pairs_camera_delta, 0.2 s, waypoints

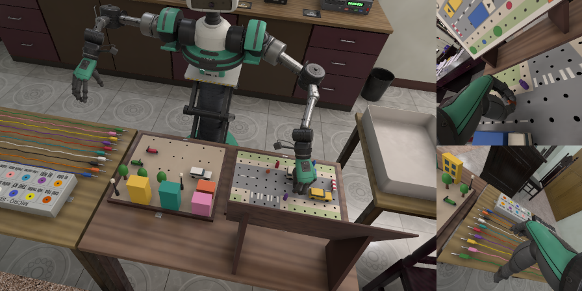R -532 -227 1219, -6 69 73, -37 66 -65, 96, tips 15 -12 123, 21 106 124, 4 106 125, -13 107 122, -28 104 102. L 310 172 1151, -6 69 72, -17 -72 67, 4, tips 14 -38 124, 24 -54 125, 6 -59 125, -10 -43 56, -22 -41 51. Base. Camera 1790, 5 -68 -73

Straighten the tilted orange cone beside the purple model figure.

R: position x=+1 y=+0 z=+0 rotation rx=-0.1 ry=+0.0 rz=+0.0 thumb thumb_x=+0 thumb_y=+0 thumb_z=+0 index index_x=+0 index_y=+0 index_z=+0 ring ring_x=+0 ring_y=+0 ring_z=+0 little little_x=+0 little_y=+0 little_z=+0 | L: position x=-1 y=+9 z=+16 rotation rx=+0.8 ry=+0.1 rz=+0.0 grip=-4 thumb thumb_x=+2 thumb_y=-10 thumb_z=-3 index index_x=-2 index_y=+6 index_z=-2 middle middle_x=+0 middle_y=+9 middle_z=-4 ring ring_x=+0 ring_y=+0 ring_z=+0 little little_x=+0 little_y=+0 little_z=+0 | base forward=+0 left=+0 turn_left=+0.0
